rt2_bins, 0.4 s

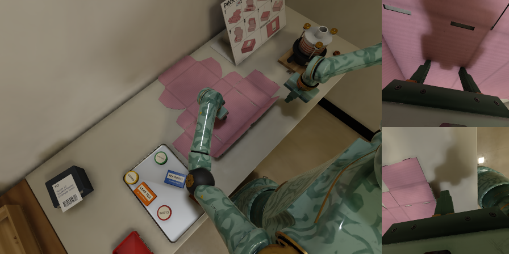R 381 -291 90, 8 1 -100, -99 -8 -8, 0. L 546 -48 17, 3 -35 -94, 100 7 0, 69. Base. Camera 286 287 827, 32 -22 -92, -62 -79 -3

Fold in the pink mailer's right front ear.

0 147 130 85 128 107 128 254 128 128 128 128 128 128 93 128 128 128
